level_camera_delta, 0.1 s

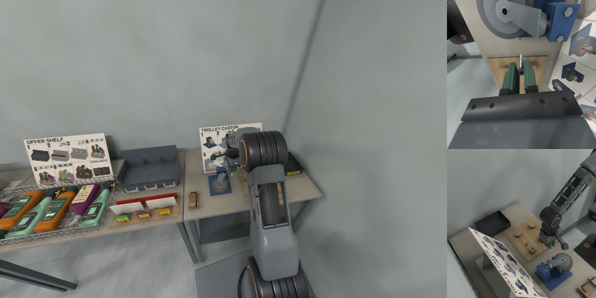R 47 599 567, 0 100 0, -31 0 95, 12. Base. Camera 1582, 0 63 78, 100 0 0

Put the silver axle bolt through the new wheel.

R473500486500500500496 B500500500
